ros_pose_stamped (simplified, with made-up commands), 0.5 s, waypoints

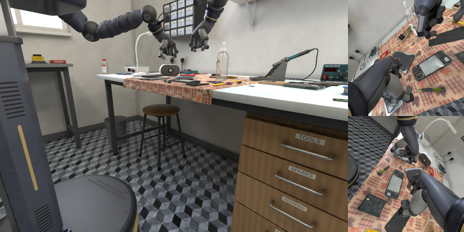R 521 -321 902, -2 -5 -100, 43 90 -6, 24, tips 16 18 107, 17 72 108, 6 43 75, -10 40 66, -21 39 59. L 523 -154 871, 0 0 -100, -96 26 0, 32, tips 16 -14 110, 16 -77 109, 6 -44 74, -10 -40 66, -21 -39 60. Base. Camera -283 -670 856, 82 49 -29, 52 -86 0
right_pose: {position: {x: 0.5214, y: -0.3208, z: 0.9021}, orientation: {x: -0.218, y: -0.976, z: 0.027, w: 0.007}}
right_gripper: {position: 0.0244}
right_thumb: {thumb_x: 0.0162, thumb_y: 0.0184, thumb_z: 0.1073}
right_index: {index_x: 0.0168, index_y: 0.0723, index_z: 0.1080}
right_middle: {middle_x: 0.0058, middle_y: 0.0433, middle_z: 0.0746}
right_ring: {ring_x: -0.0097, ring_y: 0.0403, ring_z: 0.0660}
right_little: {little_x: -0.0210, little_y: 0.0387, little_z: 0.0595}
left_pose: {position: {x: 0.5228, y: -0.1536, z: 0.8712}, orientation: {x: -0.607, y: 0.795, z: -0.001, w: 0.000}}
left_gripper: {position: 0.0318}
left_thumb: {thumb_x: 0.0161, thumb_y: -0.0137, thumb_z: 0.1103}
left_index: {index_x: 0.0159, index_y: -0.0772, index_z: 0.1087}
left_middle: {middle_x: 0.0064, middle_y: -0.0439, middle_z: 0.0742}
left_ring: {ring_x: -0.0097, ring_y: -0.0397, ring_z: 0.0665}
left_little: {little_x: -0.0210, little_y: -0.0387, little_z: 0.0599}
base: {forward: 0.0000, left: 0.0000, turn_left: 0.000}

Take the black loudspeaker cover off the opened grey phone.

right_pose: {position: {x: 0.5232, y: -0.3157, z: 0.8628}, orientation: {x: -0.178, y: -0.983, z: 0.043, w: 0.010}}
right_gripper: {position: 0.0171}
right_thumb: {thumb_x: 0.0167, thumb_y: 0.0235, thumb_z: 0.1065}
right_index: {index_x: 0.0172, index_y: 0.0686, index_z: 0.1074}
right_middle: {middle_x: 0.0062, middle_y: 0.0430, middle_z: 0.0748}
right_ring: {ring_x: -0.0097, ring_y: 0.0404, ring_z: 0.0662}
right_little: {little_x: -0.0208, little_y: 0.0387, little_z: 0.0595}
left_pose: {position: {x: 0.5227, y: -0.1534, z: 0.8713}, orientation: {x: -0.607, y: 0.795, z: -0.001, w: 0.000}}
left_gripper: {position: 0.0132}
left_thumb: {thumb_x: 0.0163, thumb_y: -0.0252, thumb_z: 0.1062}
left_index: {index_x: 0.0174, index_y: -0.0667, index_z: 0.1080}
left_middle: {middle_x: 0.0064, middle_y: -0.0439, middle_z: 0.0741}
left_ring: {ring_x: -0.0097, ring_y: -0.0398, ring_z: 0.0665}
left_little: {little_x: -0.0208, little_y: -0.0386, little_z: 0.0599}
